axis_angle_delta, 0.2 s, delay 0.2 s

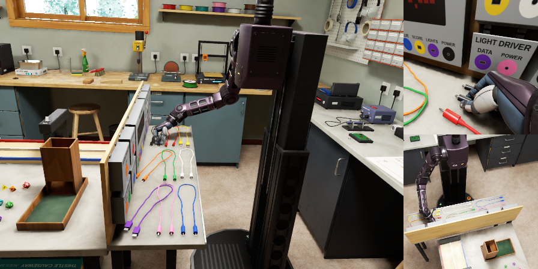R 428 -245 11, 8 56 -83, 100 -1 9, 2, tips 18 29 105, 13 50 107, 5 37 63, -8 34 56, -18 33 50. Base. Camera 360 1110 611, -10 -92 -38, -99 8 6

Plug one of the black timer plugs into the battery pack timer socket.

position: -1.2 -1.3 3.3; rotation: 0.18 0.34 -0.92 5.6; gripper: 0.0; thumb: -0.1 1.9 -0.8; index: 0.4 -2.1 -0.9; middle: 0.0 0.0 -0.4; ring: 0.0 0.0 -0.3; little: 0.1 0.0 -0.2
base: 0.0 0.0 0.0
